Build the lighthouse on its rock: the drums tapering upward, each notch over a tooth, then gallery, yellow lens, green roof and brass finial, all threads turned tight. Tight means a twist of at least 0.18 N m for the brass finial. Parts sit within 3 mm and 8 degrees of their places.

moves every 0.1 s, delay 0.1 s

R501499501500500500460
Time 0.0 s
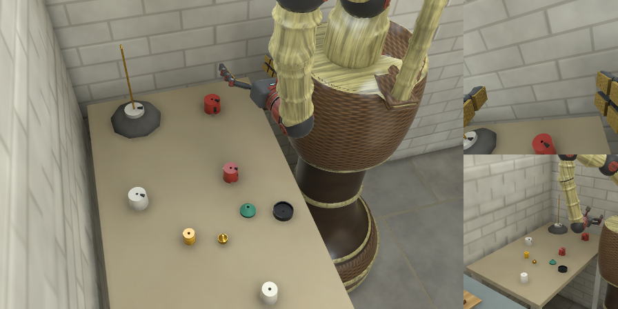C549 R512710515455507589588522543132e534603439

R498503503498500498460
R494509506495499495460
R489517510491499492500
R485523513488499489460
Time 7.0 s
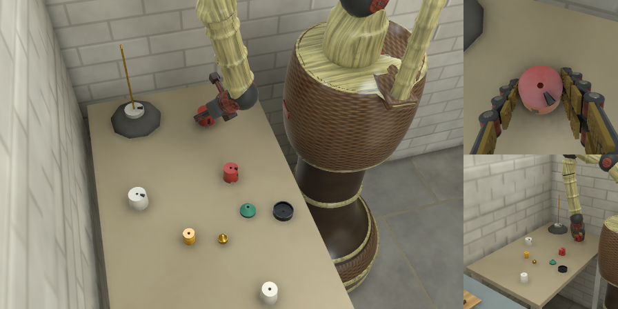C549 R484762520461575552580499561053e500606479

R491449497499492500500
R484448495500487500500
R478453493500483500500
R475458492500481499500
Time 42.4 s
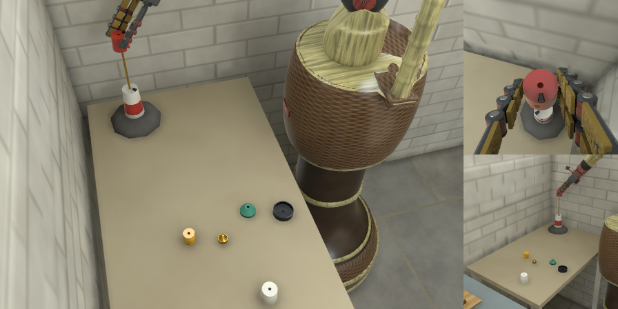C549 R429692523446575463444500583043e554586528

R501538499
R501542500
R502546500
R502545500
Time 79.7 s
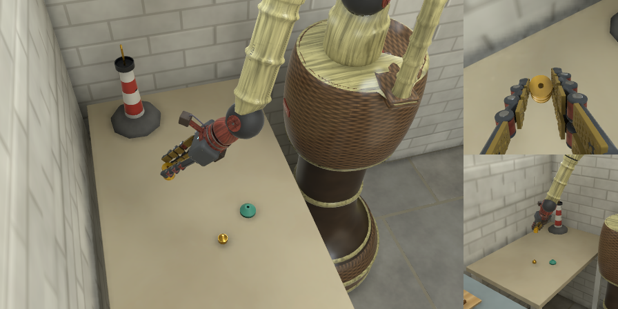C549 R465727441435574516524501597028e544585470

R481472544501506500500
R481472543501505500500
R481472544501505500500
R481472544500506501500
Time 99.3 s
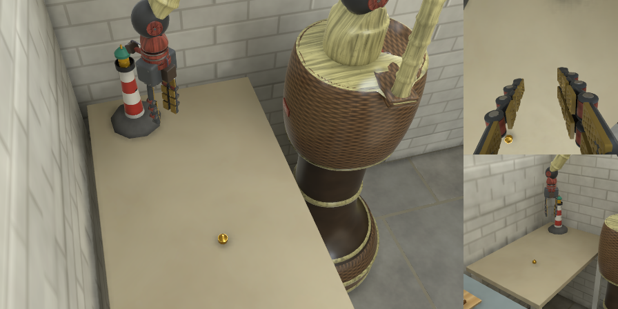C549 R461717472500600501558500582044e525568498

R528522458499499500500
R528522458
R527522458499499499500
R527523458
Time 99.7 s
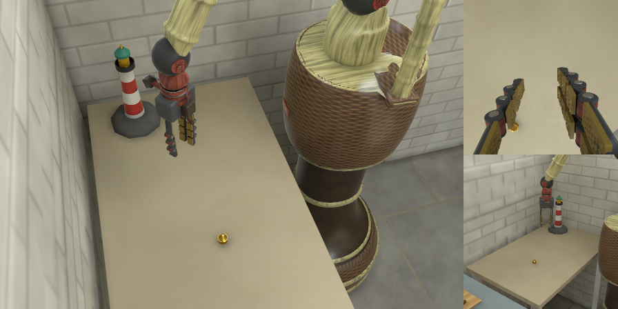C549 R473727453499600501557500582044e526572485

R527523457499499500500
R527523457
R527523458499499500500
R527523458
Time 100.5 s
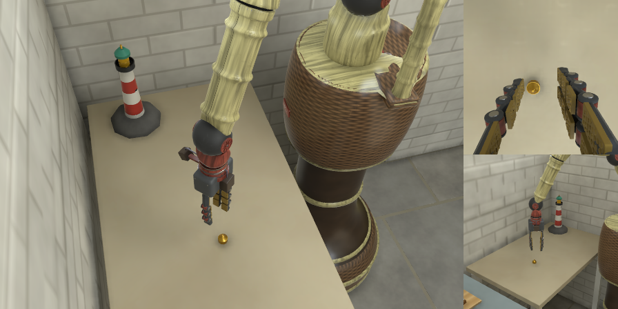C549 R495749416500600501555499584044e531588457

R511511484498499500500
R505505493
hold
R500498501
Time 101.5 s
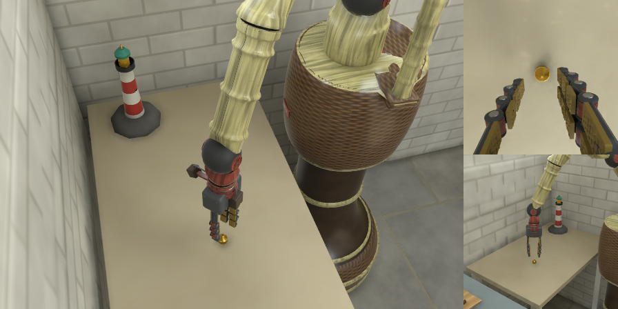C549 R498754410500600500554500584044e532593451

hold
Re493502491
Re493502491
hold
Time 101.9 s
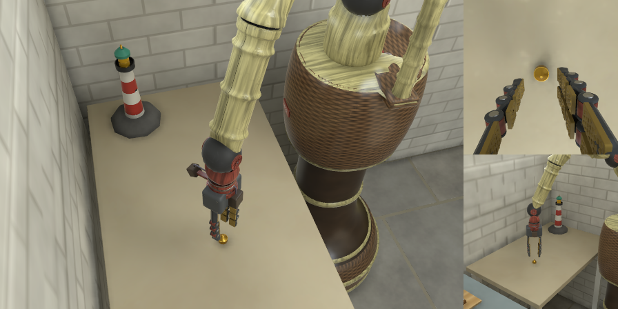C549 R499753410500600500554500584044e532593451

Re494503493
R501503501
R501513502
R501522502
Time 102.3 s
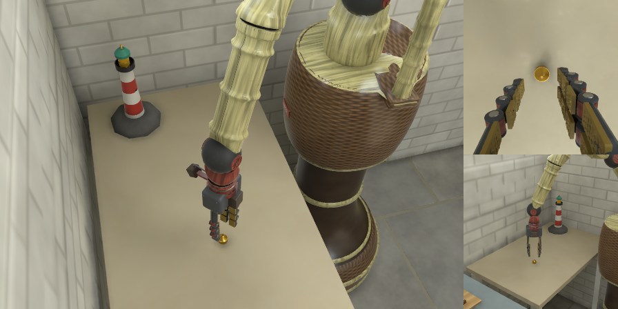C549 R498754410500600500554500584044e532593451

R501524501500500500500
R501520501
R501514502
R501506501
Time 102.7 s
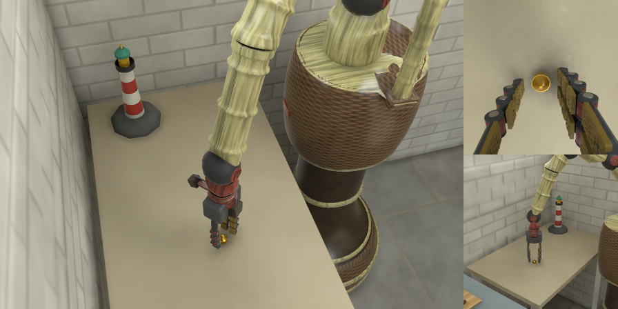C549 R499764410500600501554499584044e529601447

R501501501
hold
R501498501500500500460
R501498501500500500460
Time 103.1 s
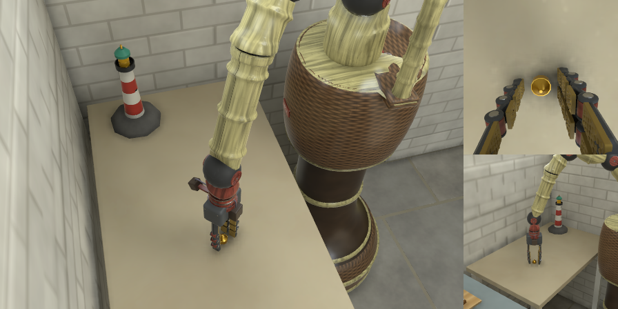C549 R499766410500600500554500584044e528603447

R500498501500500500460
hold
R501498501500500500460
R501499501500500500465
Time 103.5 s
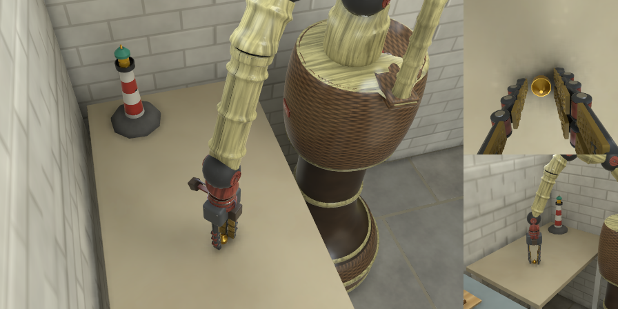C549 R498766410500600500554500584031e528603447

hold
hold
hold
hold
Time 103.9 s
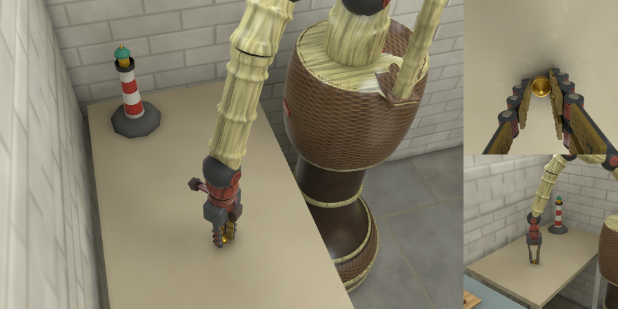C549 R499766410500600500554500584023e528603446

hold
hold
R500485503
R498471506
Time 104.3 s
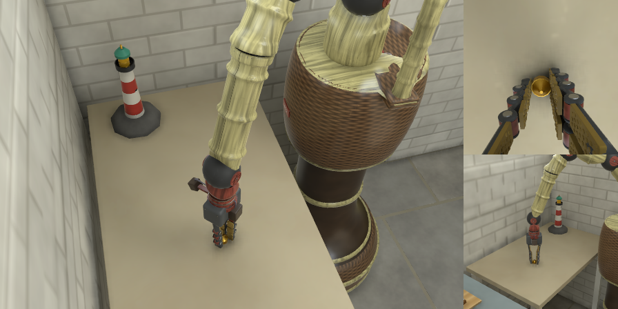C549 R499766410500600501554499584023e528603446

R493458512
R488454521
R481456530500499500500
R477463537
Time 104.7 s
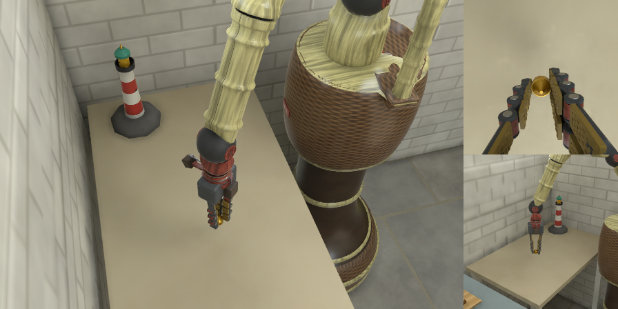C549 R495749417500600500554501584023e530591455

R474470542501499500500
R473473544501498500500
R473474544
R473473544501499500500
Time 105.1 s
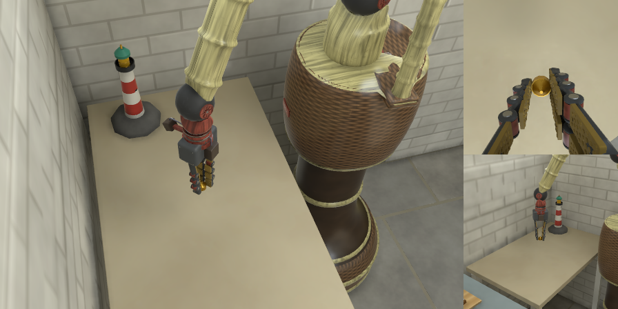C549 R484737435500600500552500586023e528580469

R473472544501498500500
R473472544
R473472544
R473472544501499501500
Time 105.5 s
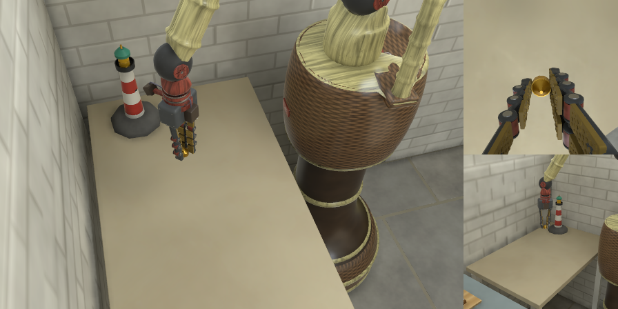C549 R472725453500600500550500586023e527573483

R473473544501498501500
R473473545500498500500
R472473545500498500500
R472473545
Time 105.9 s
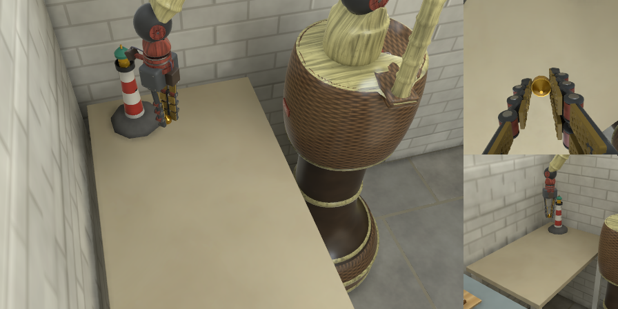C549 R460714472500600499548501588023e527568496

R473474544501498500500
R472473544
R473474545501499501500
R473474545501498501500
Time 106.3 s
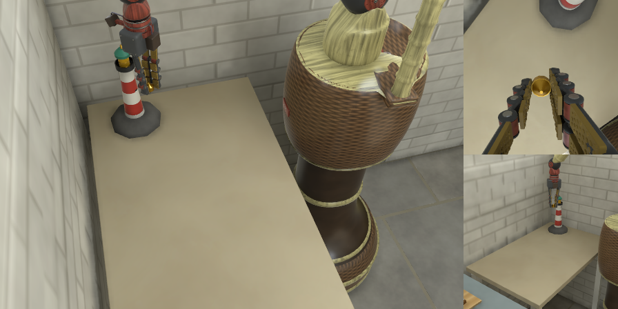C549 R449703491500600499546501589023e526565506

R473474545
R473474544501498500500
R475478541
R477481537
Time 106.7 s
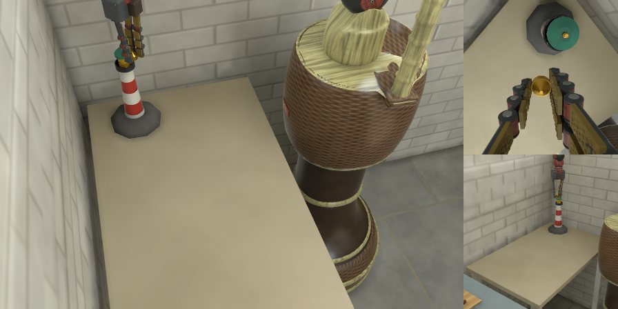C549 R437693510500600500544500590023e524565515

R483488529500499500500
R488492520
R495496510
R500498503501500501500
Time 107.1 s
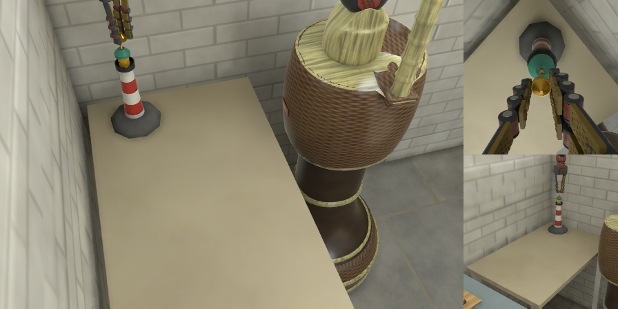C549 R430689521501600499543500590023e521567520

hold
R502498499
hold
hold
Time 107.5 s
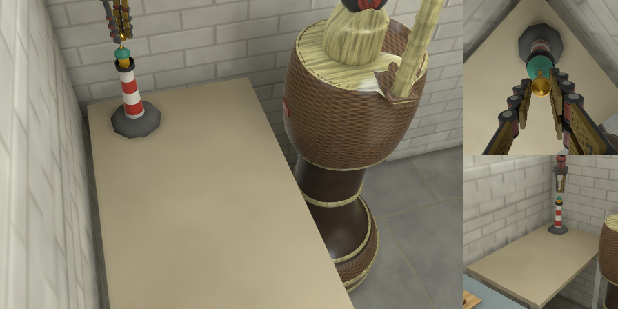C549 R430689521500600500543500590023e521566521

R501499500
R501499499
hold
hold
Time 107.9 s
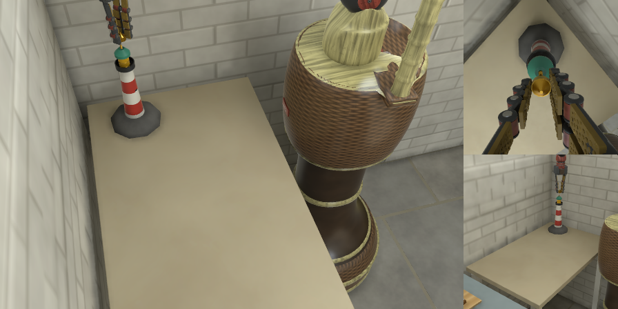C549 R430689521500600500543500590023e521567520

hold
R499500501
R497502503
R496504503
R497504502
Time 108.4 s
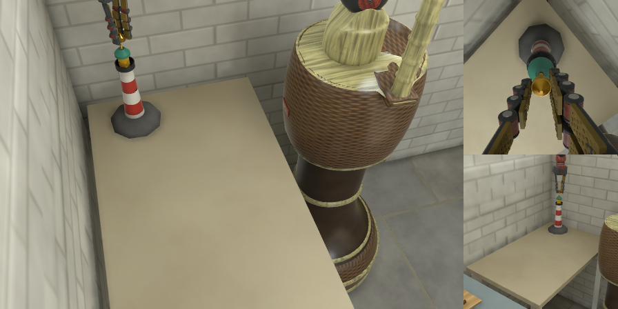C549 R429690521500600500543500590023e520567521

R500503501
R501503500
R502503500
R501504500
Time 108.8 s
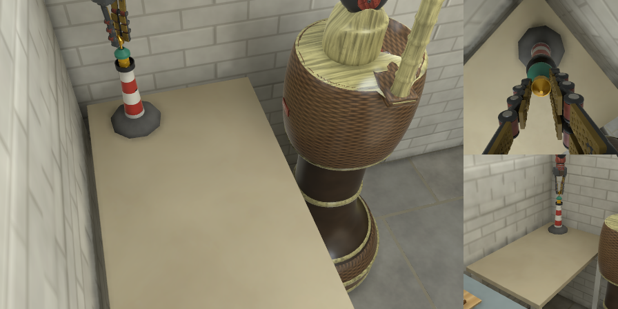C549 R428692522500600500543500590023e518569521

R501505500
R501506500
R501505500
hold
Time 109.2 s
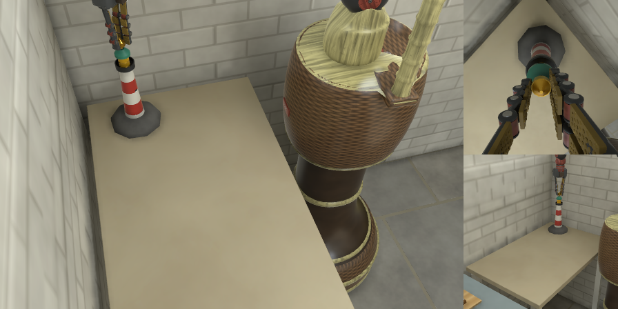C549 R428695521500600500543500590023e517570521

R500499501
hold
R500499501500503500500
R500500501500522500500
R500500501500543501500
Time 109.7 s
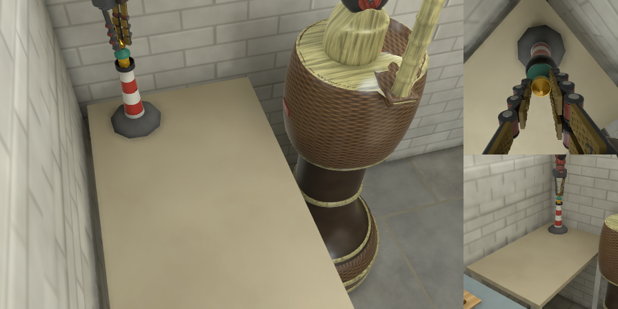C549 R428695521500600500544500590023e517570521

R500500501500552501500
R500500501500554500500
R501500501500555500500
R501500501500555500500
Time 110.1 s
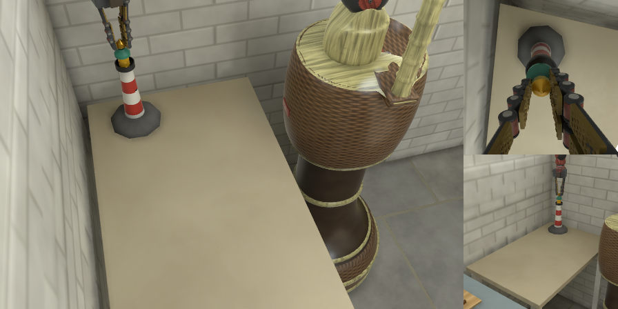C549 R428695522500600500592500540023e517570521

R501500501500554500500
R501500501500554500500
R501500501500554500500
R501500501500555500500
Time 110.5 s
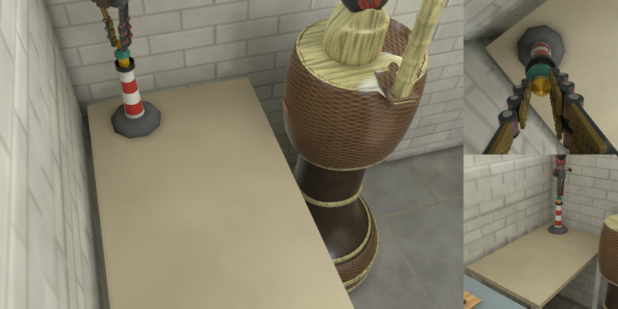C549 R428695522500600500593500462023e517570521

R501500501500555500500
R501500500500555500500
R501500500500554500500
R501499500500554500500
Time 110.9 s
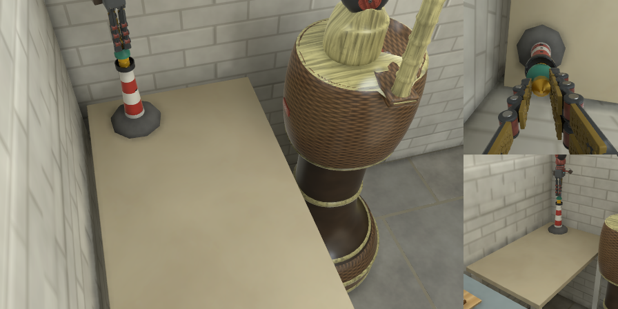C549 R428695522500600500537500407023e517570521

R501500500500555500500
R501500500500555500500
R501500500500554500500
R501500500500554500500
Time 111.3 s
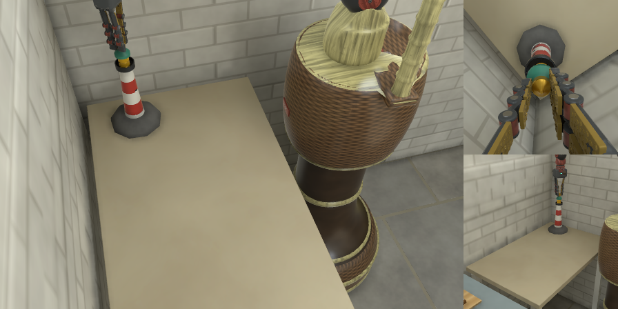C549 R429695522500600500459500409023e517570521

R501500500500555500500
R500500500500555500500
R500500500500554500500
R500500500500554500500
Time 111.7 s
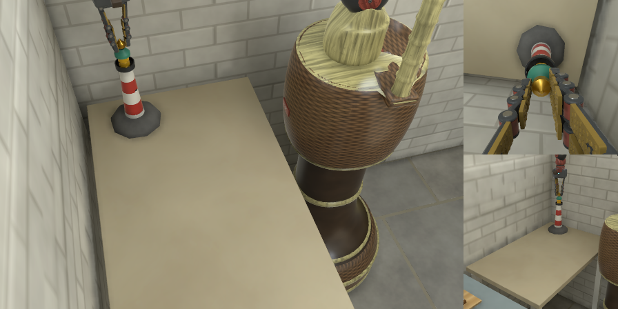C549 R429695522500600500406500467023e517570521

R500500500500555500500
R500500500500555500500
R500500500500554500500
R500500500500554500500
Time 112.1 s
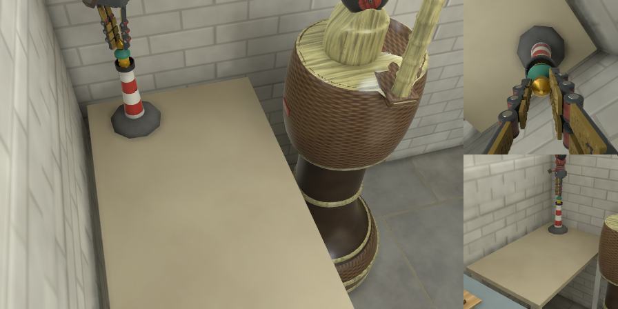C549 R428695521500600500411500545023e517570521

R500500500500555500500
R500500500500551500500
R500499501500532500500
R500499501500512500500
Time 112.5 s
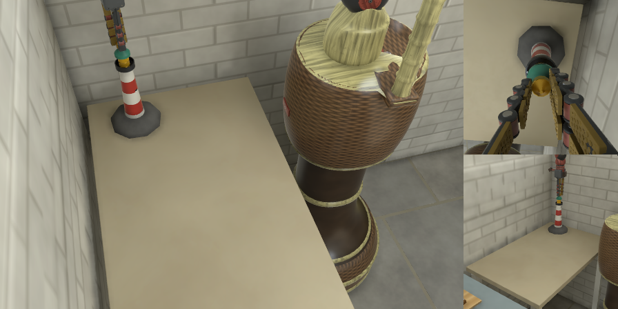C549 R428695521500600500468500595023e517571521

hold
hold
R500500500500500501511
hold
hold
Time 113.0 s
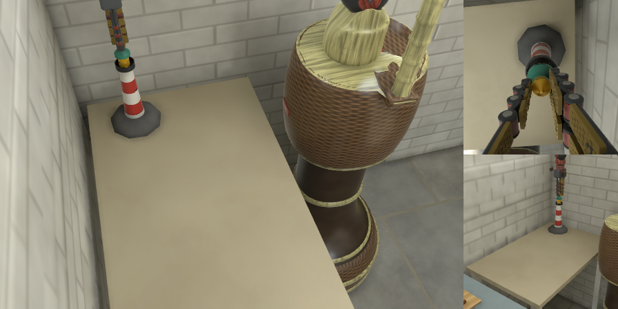C549 R428695521500600500478500598023e517571521

hold
hold
hold
R503496501500497500500
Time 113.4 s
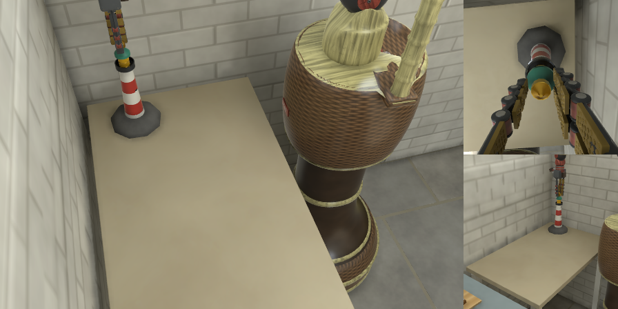C549 R428696521500600500478500598034e517571521

R502497501500477500500
R501498500500456500500
R501499500500446500500
R502499500500444500500
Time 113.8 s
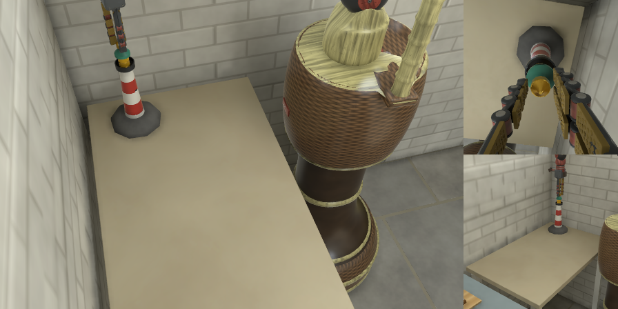C549 R428695522500600500447500585034e518570521

R502498500500444500500
R502498500500444500500
R502498500500444500500
R502499500500444500500
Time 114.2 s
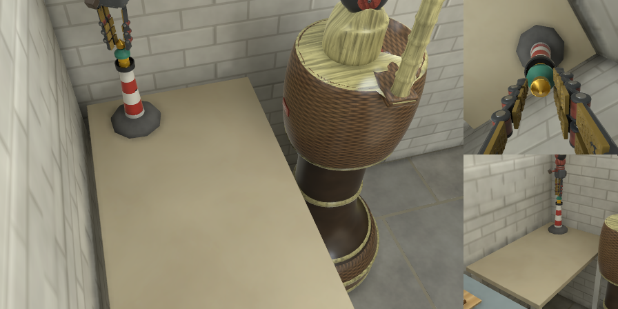C549 R428695521500600500402500518034e518570521

R501499501500444500500
R501499501500444500500
R501499501500445500500
R502499500500445500500
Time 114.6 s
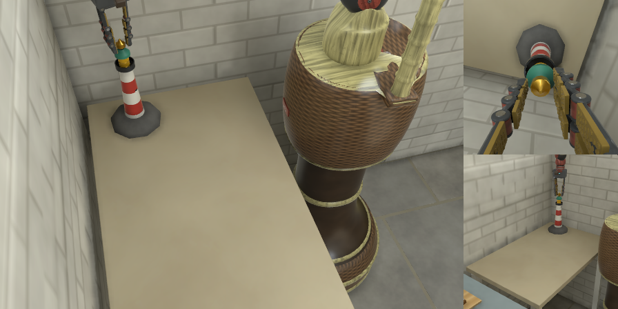C549 R428695522500600500421500439034e518570521

R502498500500444500500
R501498501500444500500
R501498501500444500500
R501499500500444500500
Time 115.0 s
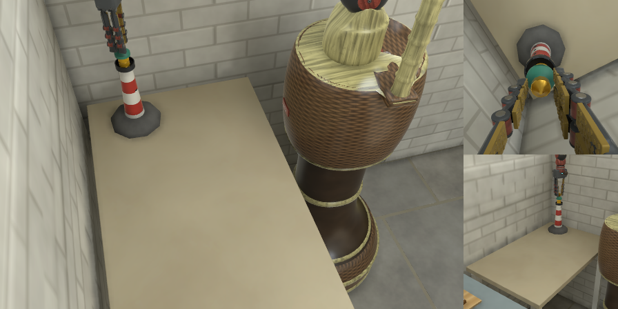C549 R428695522500600500491500400034e518571521

R501498500500444500500
R501498500500444500500
R501498500500444500500
R501498500500444500500
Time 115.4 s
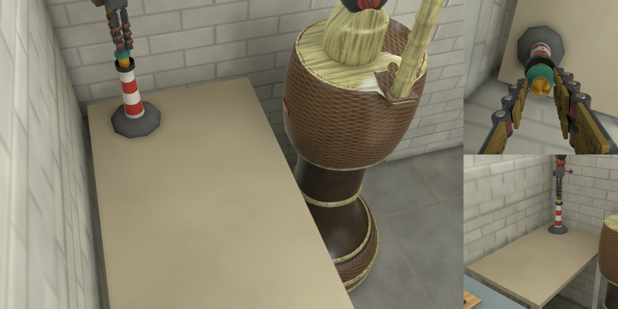C549 R428695522500600500568500427034e518571521

R500498500500444501500
R500499500500444501500
R501499500500444500500
R502498500500444500500
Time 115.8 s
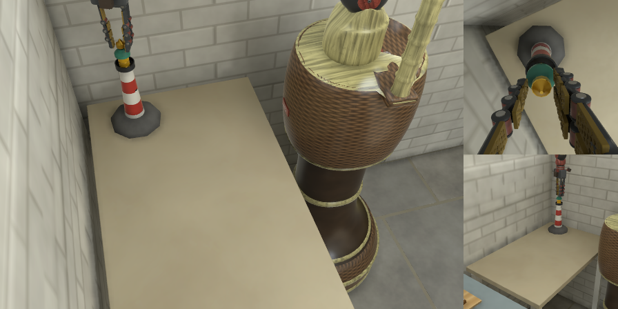C549 R428695522500600500600500502034e518571521

R502498500500445500500
R501498500500448500500
R501498500500467500500
hold
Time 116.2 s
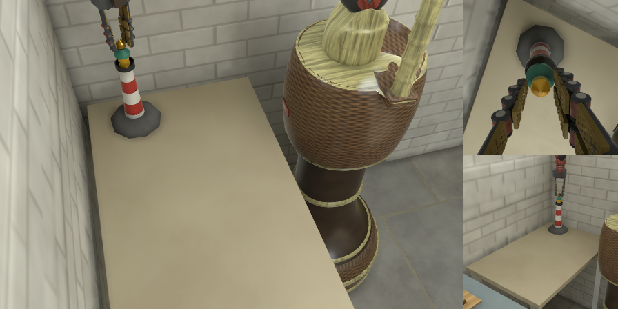C549 R428695522500600500568500574034e518571521

hold
R501499500500500501466
hold
hold
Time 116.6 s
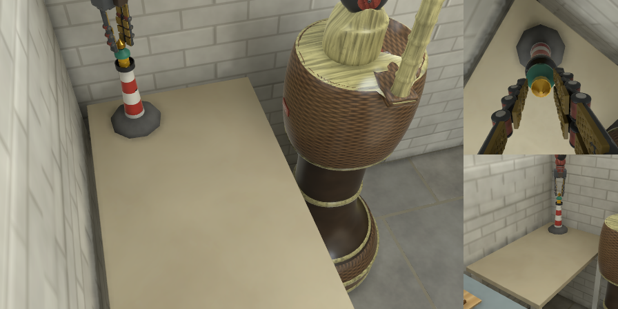C549 R428695522500600500560500580034e518571521

hold
hold
hold
hold
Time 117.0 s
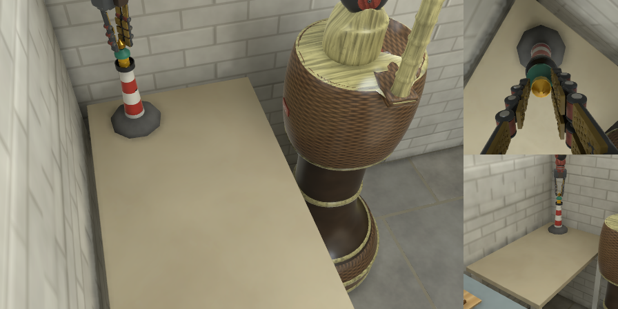C549 R428695522500600500560500580024e518571521

hold
hold
hold
R502498500500504500500
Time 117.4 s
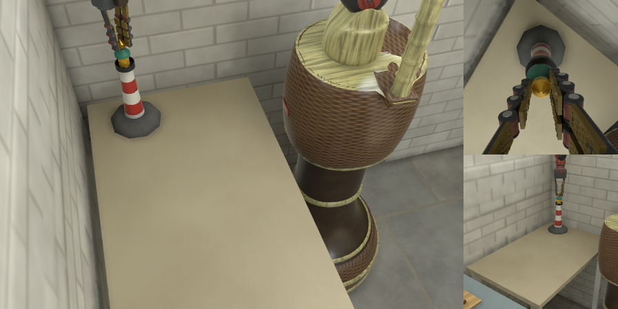C549 R428695522500600500560500580023e518571521

R502498500500523500500
R502498500500544500500
R502498500500554500500
R501498500500556500500
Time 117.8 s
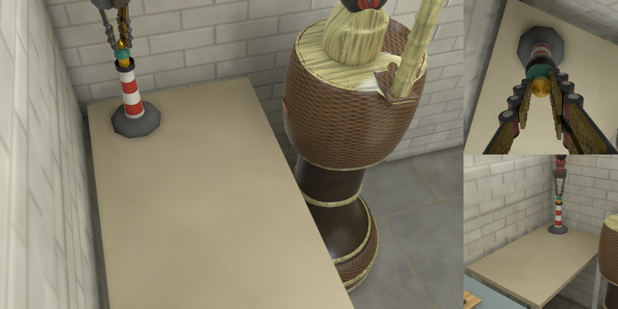C549 R428695522500600500583500556022e518571521

R501498500500556500500
R501498500500556500500
R501498500499556500500
R501498500500556500500
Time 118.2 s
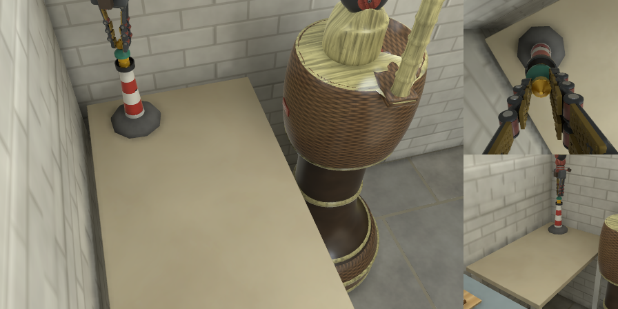C549 R428695522500600501597500477022e518571521

R501498500500556500500
R501498500500556500500
R501498500500556500500
R501498500500556500500
